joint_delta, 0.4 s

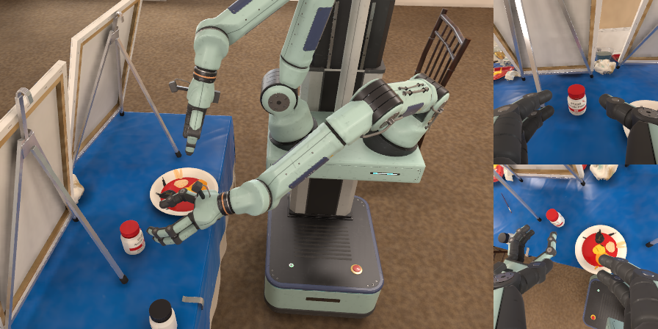R joints 90 -40 36 136 11 49 91, 313 -466 263, 26 -23 -94, -96 -14 -23, 79, tips 0 -52 176, 15 50 178, -15 51 178. L joints -40 75 10 73 86 29 -53, 495 -524 133, 1 -93 -37, -100 -1 0, 82, tips 0 53 176, 15 -51 179, -15 -51 178. Torso joints 418. Camera 1223 -240 969, -75 -6 -65, -7 100 0

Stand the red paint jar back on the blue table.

R500500500500500500500501t500500500i500500500m500500500 L497493496501486503518501t500501500i500500500m500500500
